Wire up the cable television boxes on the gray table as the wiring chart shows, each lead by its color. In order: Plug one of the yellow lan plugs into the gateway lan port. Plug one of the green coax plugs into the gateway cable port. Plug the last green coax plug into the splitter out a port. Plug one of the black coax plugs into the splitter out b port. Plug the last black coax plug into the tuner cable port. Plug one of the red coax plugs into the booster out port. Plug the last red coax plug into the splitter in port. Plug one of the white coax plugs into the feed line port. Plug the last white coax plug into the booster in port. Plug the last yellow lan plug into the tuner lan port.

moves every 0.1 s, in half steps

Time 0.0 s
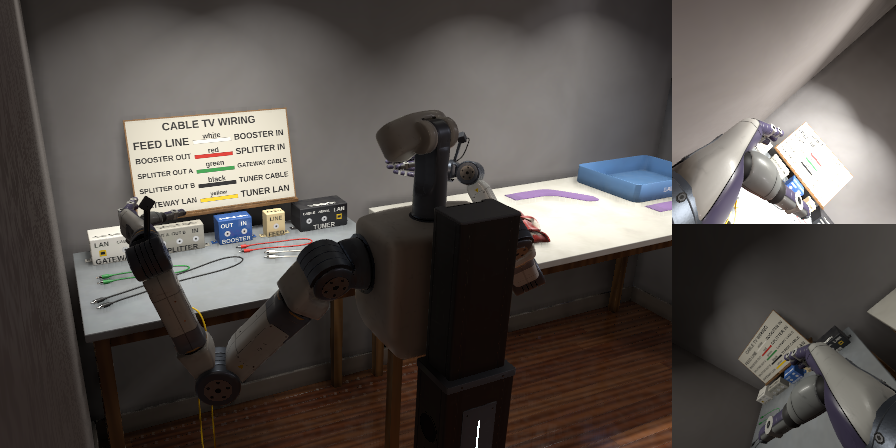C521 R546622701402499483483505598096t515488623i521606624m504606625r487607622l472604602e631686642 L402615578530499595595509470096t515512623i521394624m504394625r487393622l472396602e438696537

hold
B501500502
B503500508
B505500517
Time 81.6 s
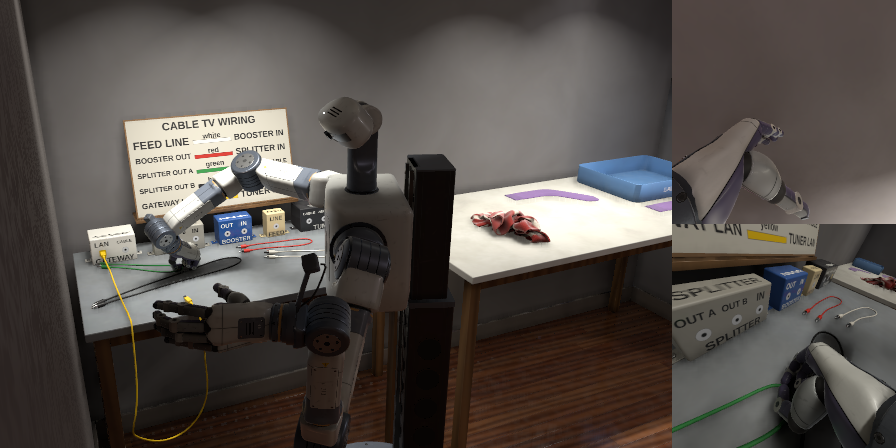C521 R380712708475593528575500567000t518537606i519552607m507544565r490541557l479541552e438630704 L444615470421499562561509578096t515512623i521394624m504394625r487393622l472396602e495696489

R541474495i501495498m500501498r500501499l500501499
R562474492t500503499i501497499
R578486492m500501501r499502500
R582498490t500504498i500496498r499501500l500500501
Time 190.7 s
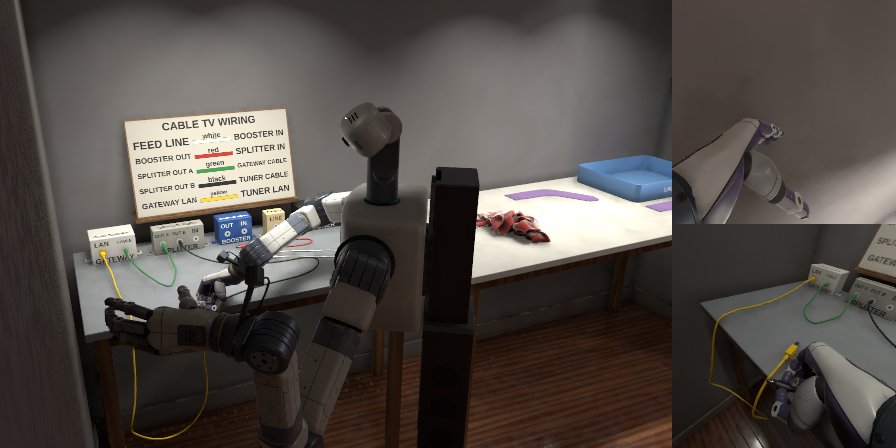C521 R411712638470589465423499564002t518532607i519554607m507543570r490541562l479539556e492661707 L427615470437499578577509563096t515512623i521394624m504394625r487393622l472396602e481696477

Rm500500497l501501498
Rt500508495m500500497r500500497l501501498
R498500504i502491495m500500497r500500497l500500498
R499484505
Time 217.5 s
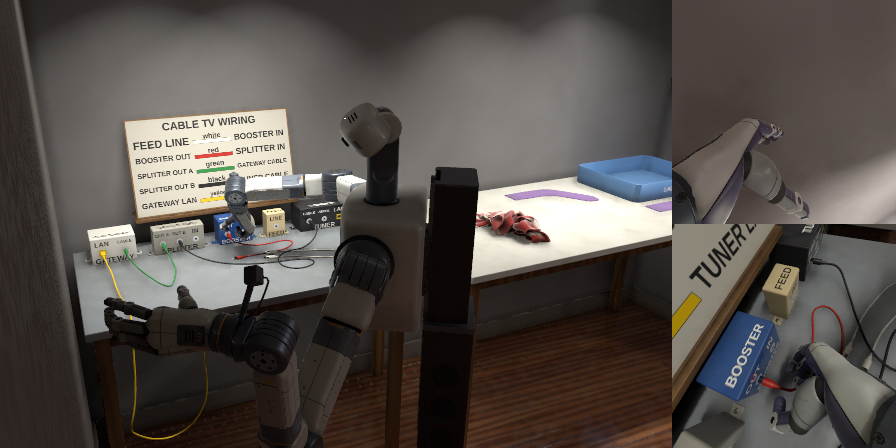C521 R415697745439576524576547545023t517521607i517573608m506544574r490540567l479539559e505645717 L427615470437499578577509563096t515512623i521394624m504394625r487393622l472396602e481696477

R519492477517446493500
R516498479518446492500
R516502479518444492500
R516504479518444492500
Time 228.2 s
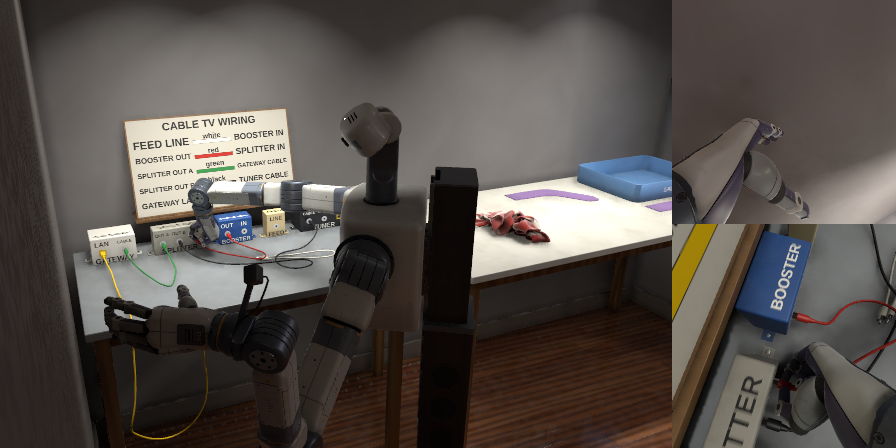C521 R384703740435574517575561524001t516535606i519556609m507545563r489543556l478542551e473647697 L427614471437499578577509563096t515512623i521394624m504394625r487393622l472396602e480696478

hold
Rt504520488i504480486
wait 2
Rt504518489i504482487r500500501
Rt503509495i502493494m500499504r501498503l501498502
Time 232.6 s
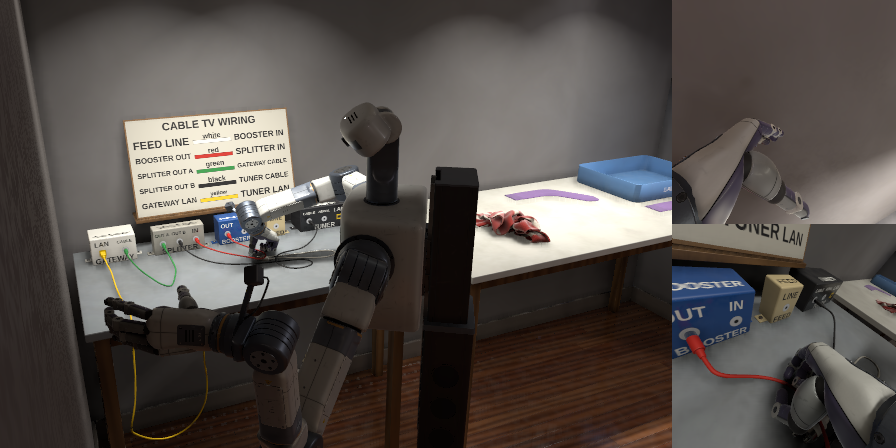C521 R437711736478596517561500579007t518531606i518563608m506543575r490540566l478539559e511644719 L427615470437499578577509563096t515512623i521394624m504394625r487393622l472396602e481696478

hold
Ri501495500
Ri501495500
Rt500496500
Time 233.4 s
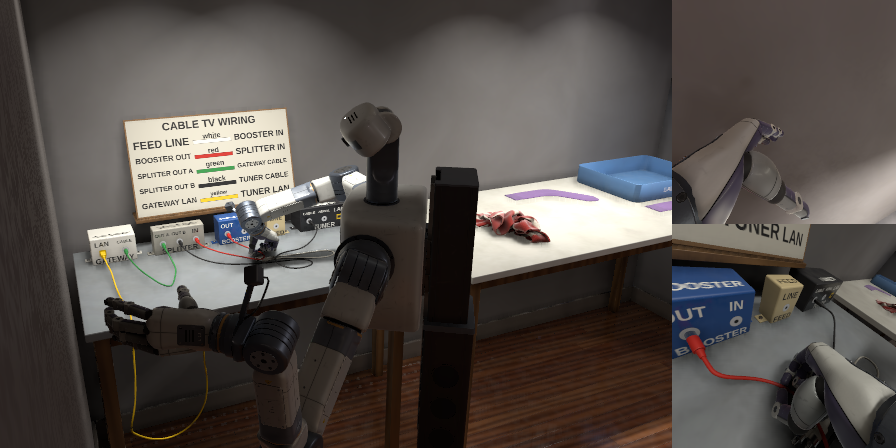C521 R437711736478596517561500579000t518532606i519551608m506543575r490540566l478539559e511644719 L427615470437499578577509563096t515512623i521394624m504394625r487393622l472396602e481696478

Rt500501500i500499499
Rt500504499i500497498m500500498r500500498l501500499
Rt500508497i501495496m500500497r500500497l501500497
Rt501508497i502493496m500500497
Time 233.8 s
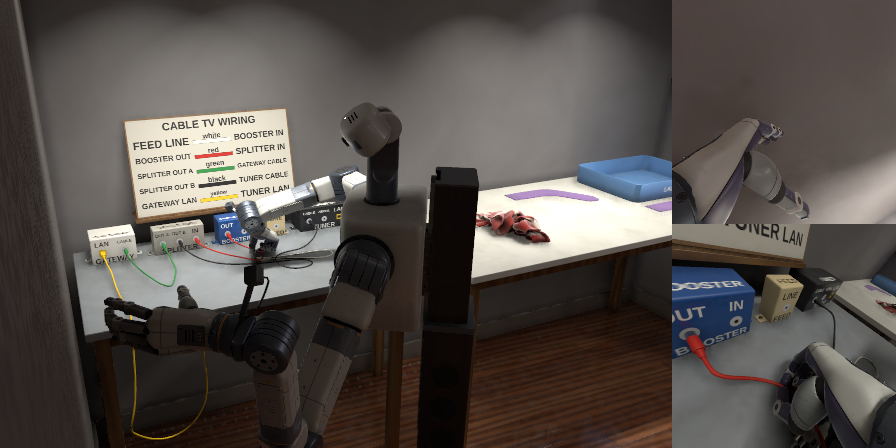C521 R437711736478596517561500579000t518535606i519550607m507544572r490540564l479539557e511644719 L427615470437499578577509563096t515512623i521394624m504394625r487393622l472396602e481696478

Rt501507497m500500497r500500497
Rm500500497r500500497l500500498
Rt501507497i502492495m500500497l500500498
Rm500500497r500500497l500501498
Rm500500497r500500497l501501498
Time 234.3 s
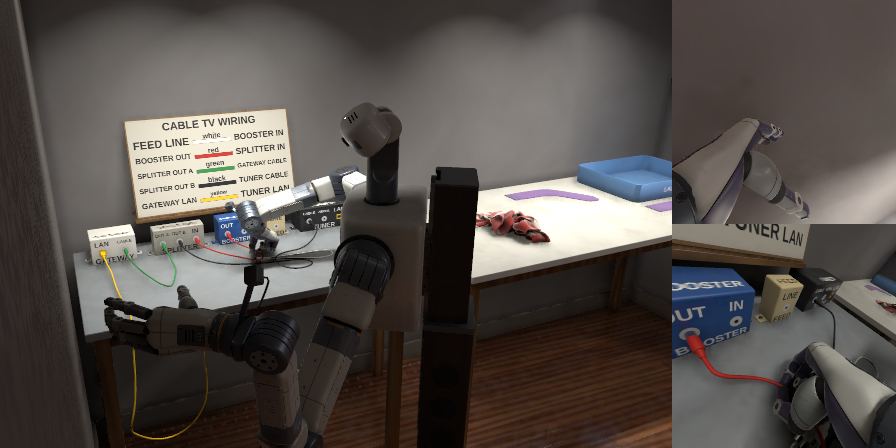C521 R437711736478596517561500579000t518535606i519550608m507544569r490540561l479540555e511644719 L427615470437499578577509563096t515512623i521394624m504394625r487393622l472396602e481696478

R500498500m500500497l500501498
R498484497m500500497r500501497l500501498
R493468492500502500500m500500497l500501498
R476456479500512500500
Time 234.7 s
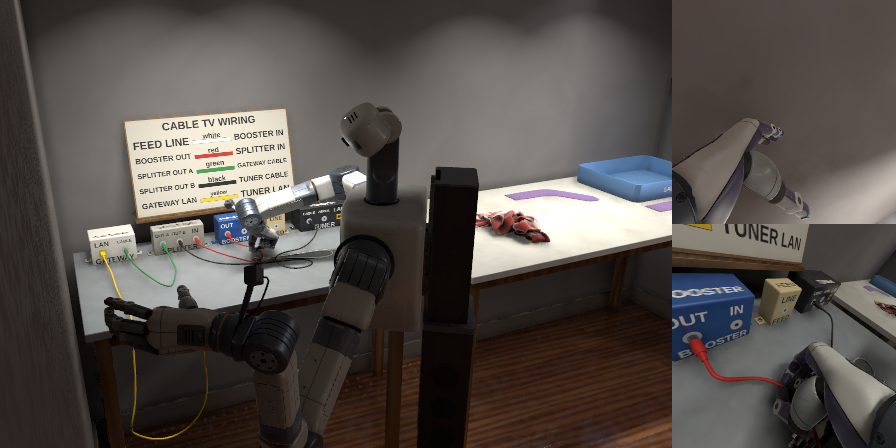C521 R437708735478596517562500579000t518535606i519550608m507544565r490540557l479541552e511643719 L427614470437499578577509563096t515512623i521394624m504394625r487393622l472396602e481696478

R462454466500522500500m500501498r500501499l500501499
R450468457500534500500
R447488457500542500500r499502499
R447506457499546498500e404500454
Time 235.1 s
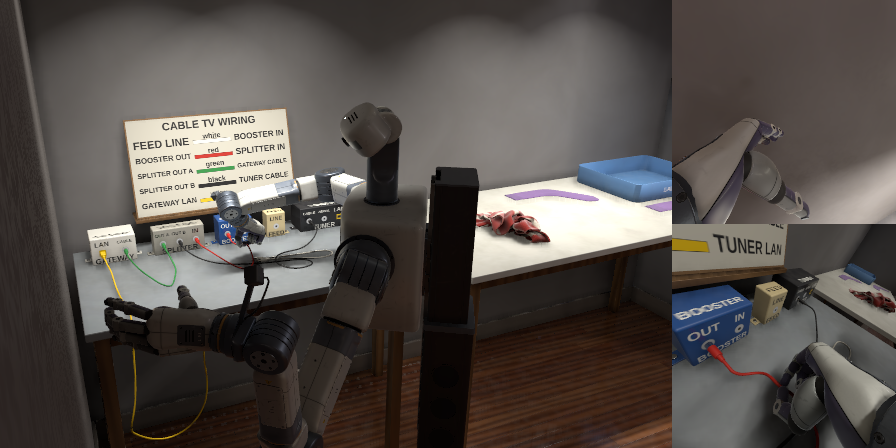C521 R428702727482596521578501563000t518535606i519550608m507545563r490542556l478542551e496644714 L427615470437499578577509563096t515512623i521394624m504394625r487393622l472396602e481696478

R453516462499544498500e409492451
R459526468502540499500e423496450
R469536474500532500500e437504455
R481536483500520500500e463506468
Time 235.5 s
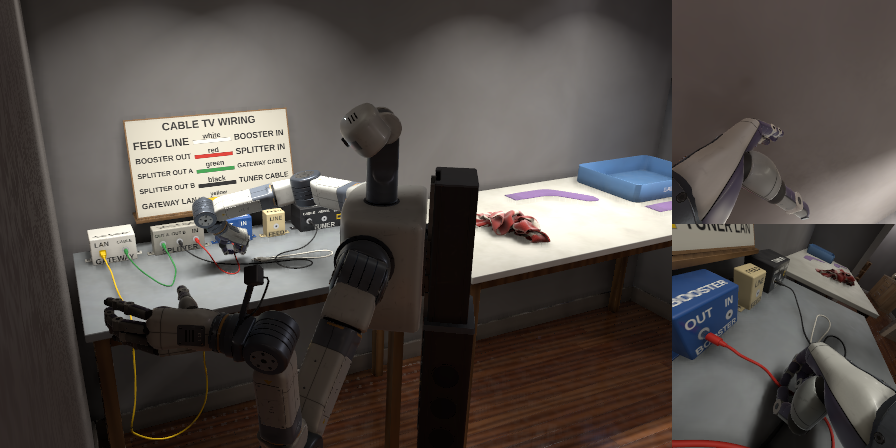C521 R419707721490596525592500538000t518535606i519550608m507545563r490542556l478542551e479644704 L427615470437499578577509563096t515512623i521394624m504394625r487393622l472396602e481696477

R492528493e481504483
R499516498500502500500
R500506500
hold
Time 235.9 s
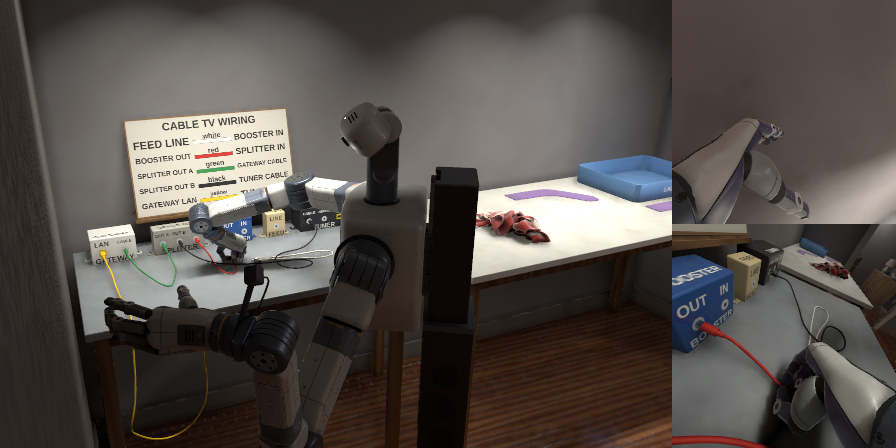C521 R418711720491596526594500534000t518535606i519550608m507545563r490542556l478542551e477644701 L427615470437499578577509563096t515512623i521394624m504394625r487393622l472396602e481696478

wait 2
Rt501505500i501495499m500500501
Rt500494509i498510510m500498503r500499502l501498503
Rt499479516i496532516m499500506r500498505l501498506
Rt498473515i496538514m499499508r500498509l501498507
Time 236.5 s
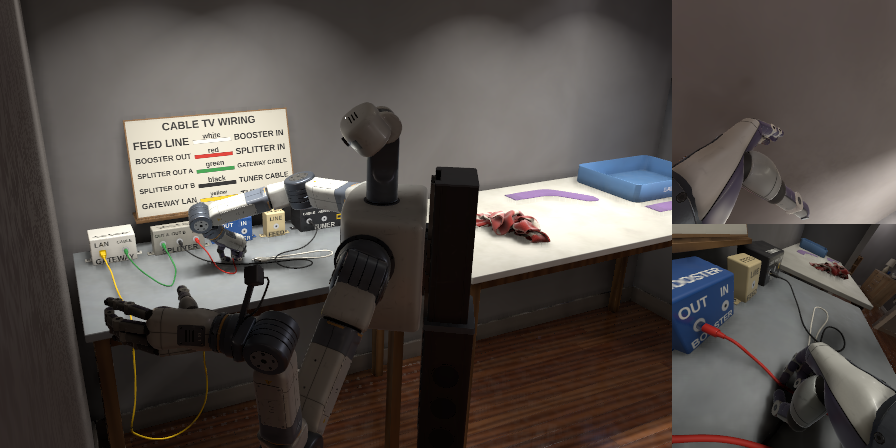C521 R418709720490596526594500534010t518527617i518561619m506544567r490541560l479540555e477644701 L427614470437499578577509563096t515512623i521394624m504394625r487393622l472396602e481696478

Rt497471510i496539508m500499507l500499505
Rt496474504i497535502m500500506l500499503
Rt495477501i498530499r500500502
Rt495480499i499521497
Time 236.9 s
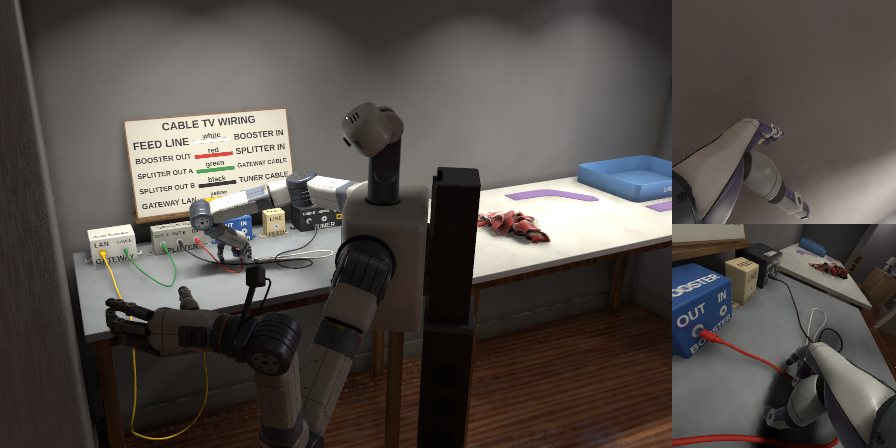C521 R419708720489596526594501534050t518508625i514602623m506544574r490540566l479539559e478643702 L428615470437498578577510563096t515512623i521394624m504394625r487393622l472396602e481696478

R495524503499500498500t494481498i500497501
Rt493484497i501488502
Ri501486502
Rt498505501i501486503m500500499
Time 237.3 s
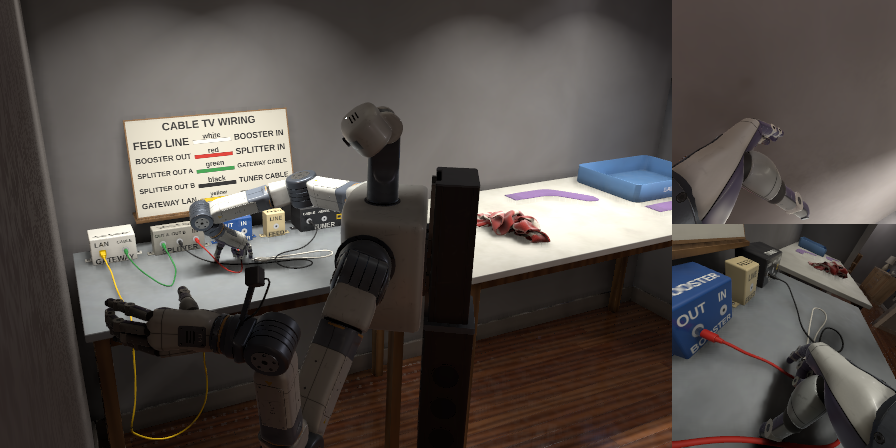C521 R419708720490596526594501533067t516491623i515602623m506544574r490540566l479539559e478644702 L428615470437498578577509563096t515512623i521394624m504394625r487393622l472396602e481696478

R497510499t499515502i500483503m500500497r500501498l500500498
R500496500t499523502i500477503r500500497l501500497e502482503
R510478506500490500500m500500497e517458518
R529458514502478503500t500515500i501486500m500500497r500500497l501501497e543444538
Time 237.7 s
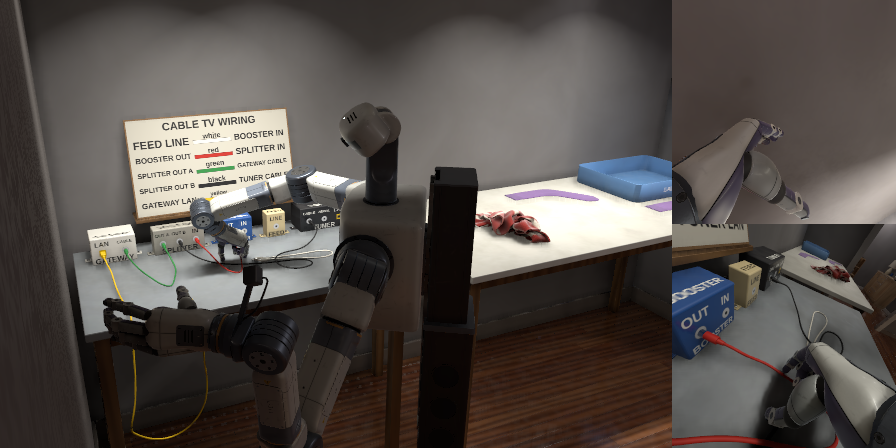C521 R420705721489596526592500538035t515512625i515580626m506544571r490540563l479539557e478640703 L427615470437499578577509563096t515512623i521394624m504394625r487393622l472396602e481696478

R543450519505464504500t500494499i500508499m500500503r500500502l500500502
R549462520505452504500t499491499r500500502l500500503
R549476520506446503500t499491499l500500503
R549484520507444505500m500500501r500500502l500500502
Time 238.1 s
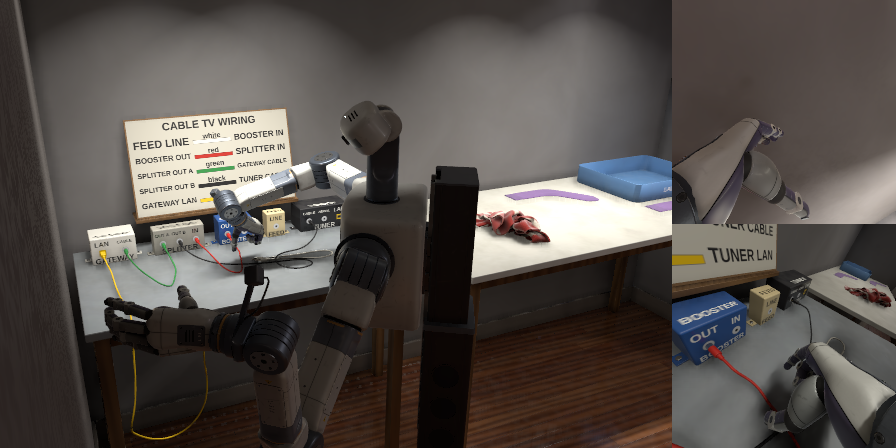C521 R430698725477594524574501568047t515504624i515589625m506544574r490540565l479539559e495632714 L427615470437499578577509563096t515512623i521394624m504394625r487393622l472396602e481696478

R546488520506444506500
R546492520506446506500
R545496518507444505500
R543500519507444505500
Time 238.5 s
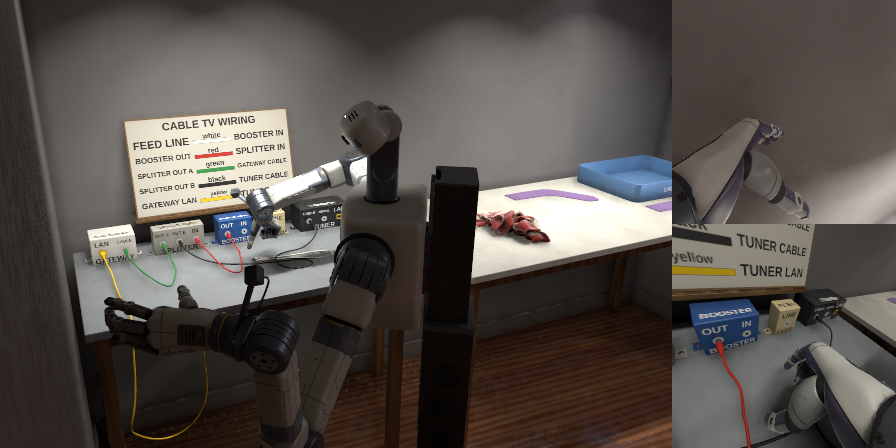C521 R439696728465592516540499591048t515504624i515589625m506544574r490540566l479539560e518632721 L427614470437499578577509563096t515512623i521394624m504394625r487393622l472396602e481696478

R541500520506446506500
R540502518506446506500e625522500
R538504515508446507500
R535506517508446507500
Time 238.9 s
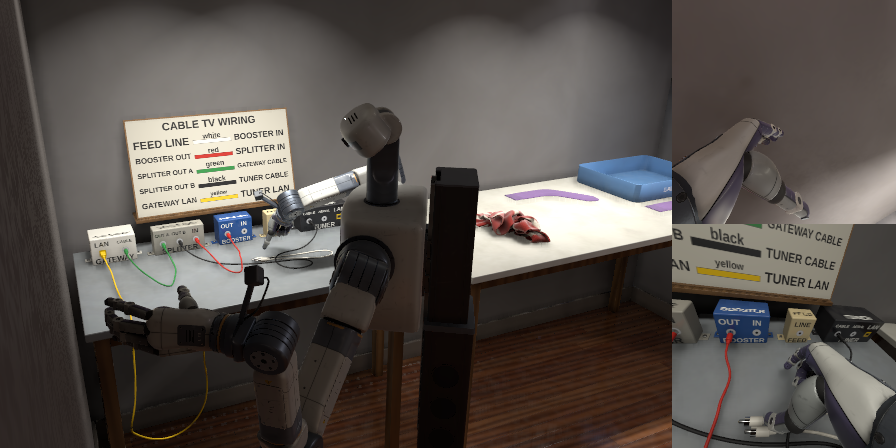C521 R447697731457590505502495600048t515504624i515589625m506544574r490540566l479539560e543636721 L427615470437499578577509563096t515512623i521394624m504394625r487393622l472396602e481696477

R530506515506452506500
R521510513503462505500
R512510509502472503500
R507510505502480503500
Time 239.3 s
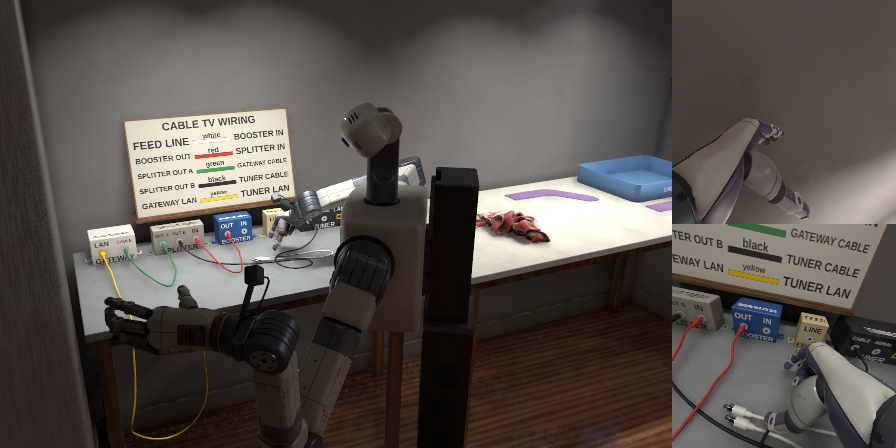C521 R450698733454589496476492597048t515504624i515589625m506544574r490540566l479539560e558636718 L427614470437499578577509563096t515512623i521394624m504394625r487393622l472396602e481696477

R504506502501488502500
hold
hold
hold
R489506497500500500500
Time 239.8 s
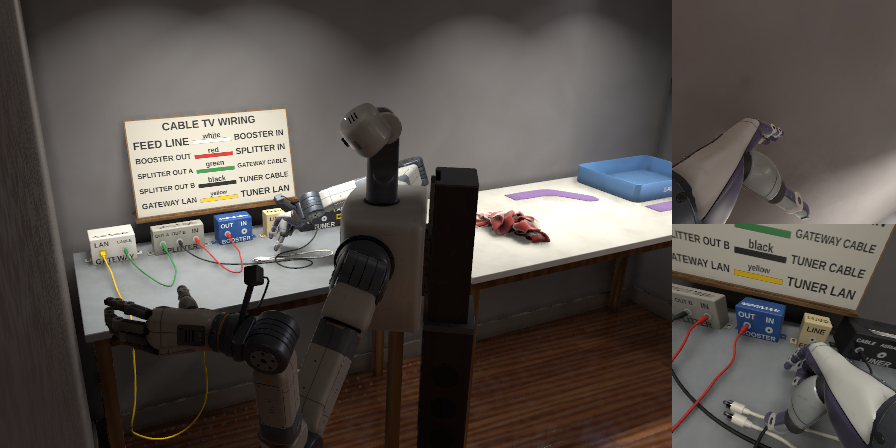C521 R451699733454589495473492596048t515504624i515589625m506544574r490540566l479539560e560636717 L427615470437499578577509563096t515512623i521394624m504394625r487393622l472396602e481696477

R478514494
R474528492502498499500
R480538493
R488536495500498500500
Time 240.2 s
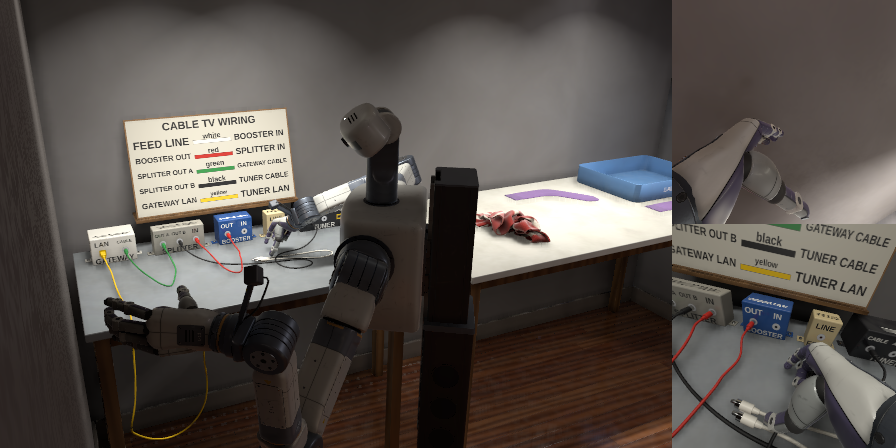C521 R447703732454589495472491596048t515504624i515589625m506544574r490540566l479539560e553636719 L427615470437499578577509563096t515512623i521394624m504394625r487393622l472396602e481696477

R496526500
R501512509500506500500
R502508515500512500500t498501500
R500506521502514499500
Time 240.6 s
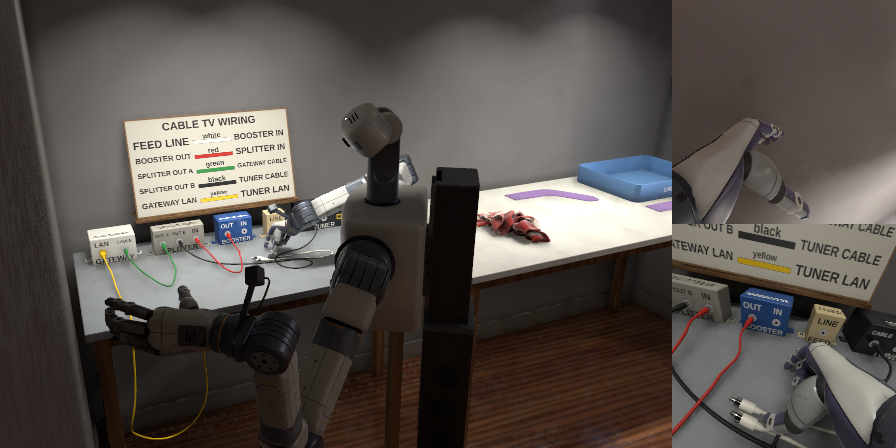C521 R446707733454589496475492596050t516502624i515589625m506544574r490540566l479539560e551636720 L427615470437498578577509563096t515512623i521394624m504394625r487393622l472396602e481696477

R501506522502516499500
R503506521502518499500
R504506519502518499500t497504500
R502506520502518499500t496504500
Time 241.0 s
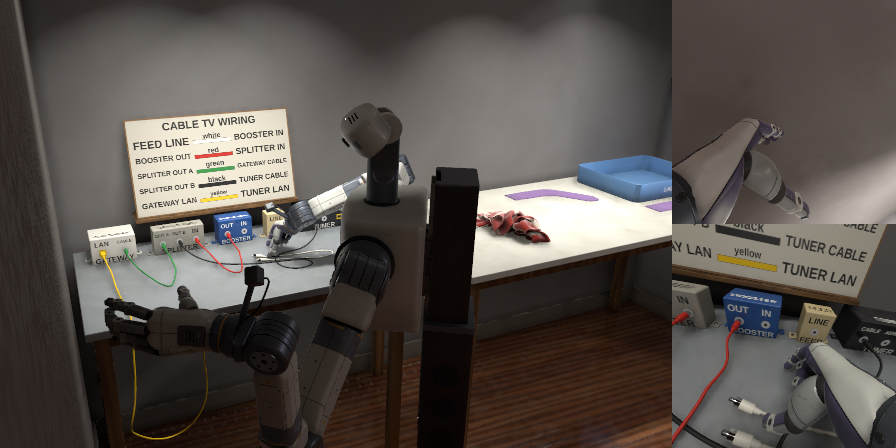C521 R446707737454589501486492599050t516502624i515589625m506544574r490540566l479539560e549636720 L427615470437499578577509563096t515512623i521394624m504394625r487393622l472396602e481696477

R502506520502518499500t496505500
R502506520502516499500t495505500
R502506520502512499500
Rt496505500
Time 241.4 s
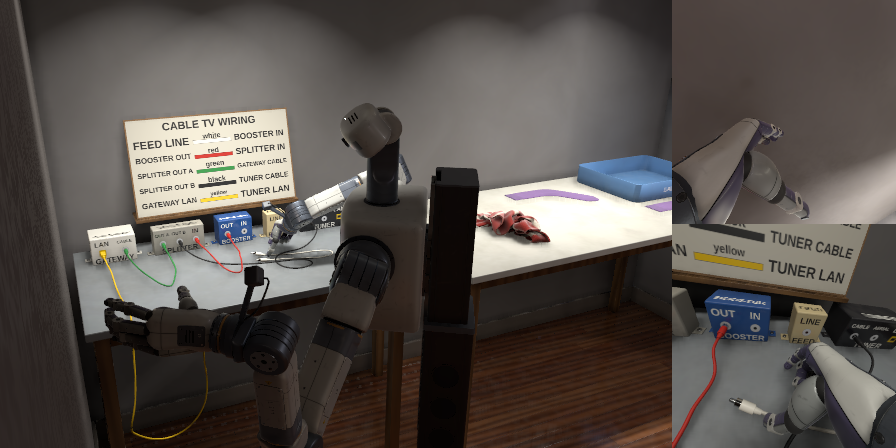C521 R447707740454589505497492600049t515502624i515589625m506544574r490540566l479539560e546636721 L427615470437499578577509563096t515512623i521394624m504394625r487393622l472396602e481696477

Rt496506500
R500506504
hold
hold
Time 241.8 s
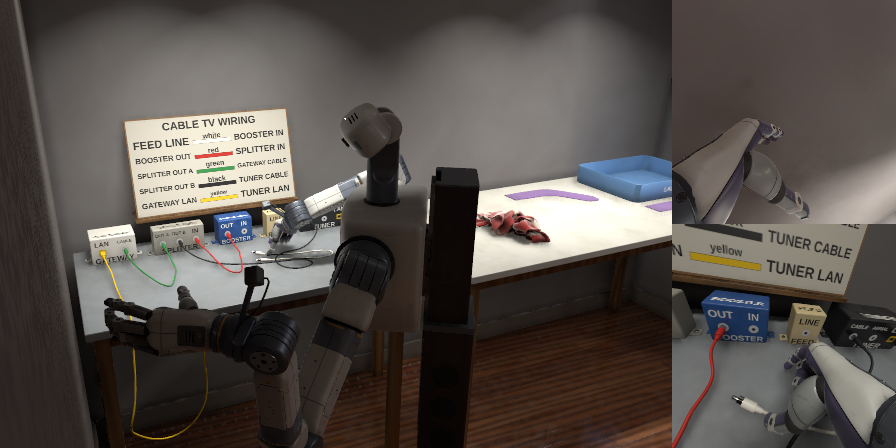C521 R447707741454589506497492600049t515503624i515589625m506544574r490540566l479539560e546636721 L427615470437499578577509563096t515512623i521394624m504394625r487393622l472396602e481696477

R492512498t500507496i500492489
R482518489t501512488i501488483
R477524488499502498500t502512484i501490484
R474522487496502500500t501509487i501492492
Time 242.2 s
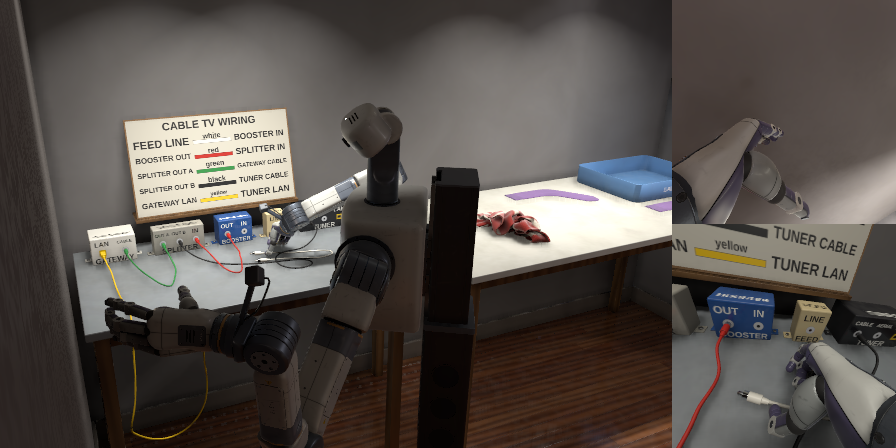C521 R444709739455589505498493600031t516514613i516577610m506544574r490540566l479539560e542636721 L427615470437499578577509563096t515512623i521394624m504394625r487393622l472396602e481696477

R476514486494500501500t501510493i501491498
R478508485493500500500t501509498i501489500
R479504487493500500500t501510499i500495500
R480502486493500500500t500503500i500499500
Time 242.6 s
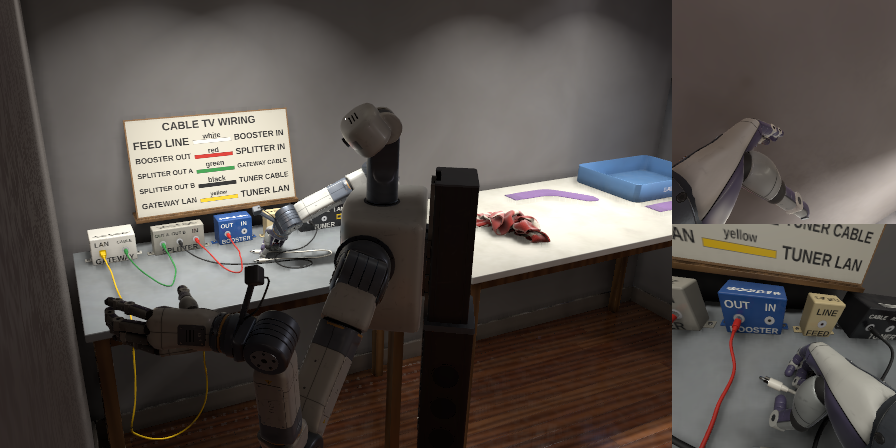C521 R439711736455589501498498600016t517525607i517567608m506544574r490540566l479539560e536636722 L427614470437499578577509563096t515512623i521394624m504394625r487393622l472396602e481696477

R490502490t500498499i500498499m500500499r500500499l500500499
R498500492t500499500i500498500m500500501r500501500l501500500
R501502495t500502500m500500501r500501500
R500502493t501504500m500500501r500500501
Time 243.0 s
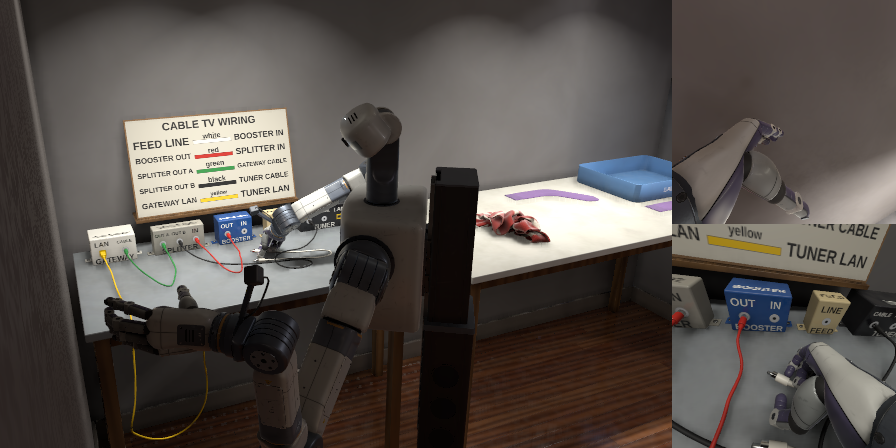C521 R438712734455589499498500600014t517526607i517566608m506543574r490541566l479539560e535636722 L427614470437499578577509563096t515512623i521394624m504394625r487393622l472396602e481696477

R500502493t500501499i500497499m500500499r500499500
R500502493t501503499i501494498m500500497r500500498l500500498
R500502493t500505498i501492497r500500497l500500497
R500502493t500501501i500502501m500500501r500500501l499500500
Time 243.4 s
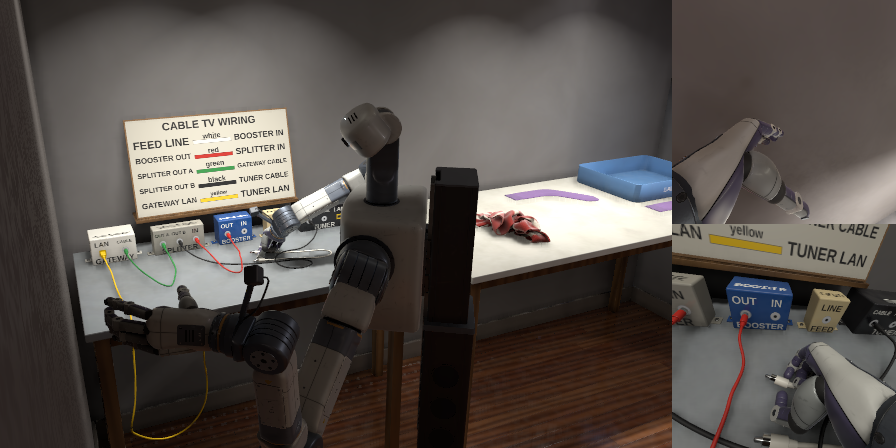C521 R438712733455589499498500600008t517530605i518561606m506543572r490540565l479539558e535636722 L427615470437499578577509563096t515512623i521394624m504394625r487393622l472396602e481696477

Rt500499501r500500502l500500502
Rr500500502l500500502
Rt500497501
hold
hold
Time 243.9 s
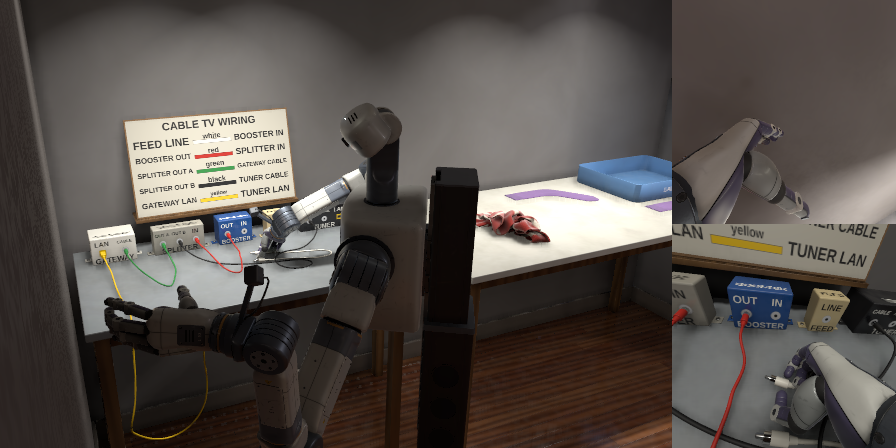C521 R438712732455589499498500600010t518529606i518565608m506543574r490540566l479539560e535636722 L427615470437499578577509563096t515512623i521394624m504394625r487393622l472396602e481696477

R498502501500496500500i499501500
R494504501500494500500t499498501
R494506501500492500500
R494508501500494500500
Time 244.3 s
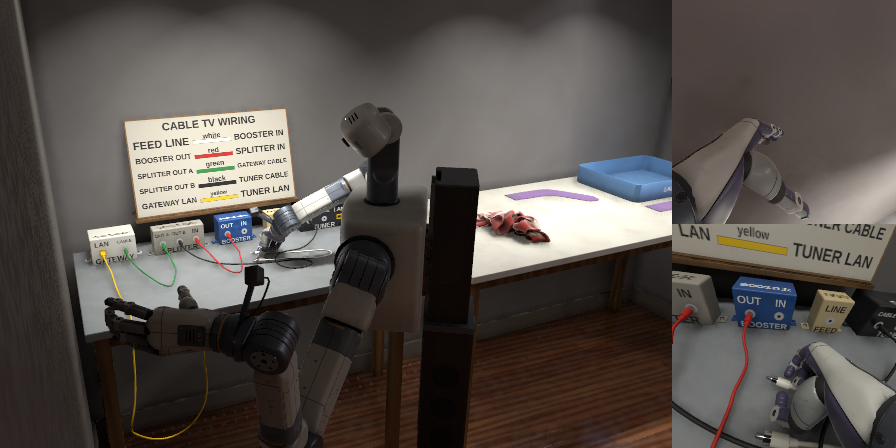C521 R437712732455589497494500600012t517528606i517566608m506543574r490540566l479539560e535636722 L427615470437499578577509563096t515512623i521394624m504394625r487393622l472396602e481696477

hold
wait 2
Rt500504501i500495500
hold
Ri501495500
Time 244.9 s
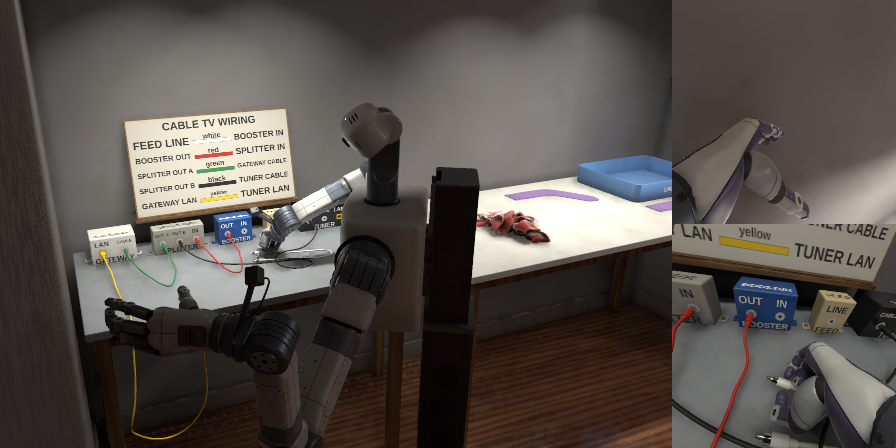C521 R437712732454589497493500600008t517530606i518563608m506543574r490540566l479539560e535636722 L427615470437499578577509563096t515512623i521394624m504394625r487393622l472396602e481696477

Rt500503500i501495500
Ri501495500
Rt500498500i500495500
Ri500495500
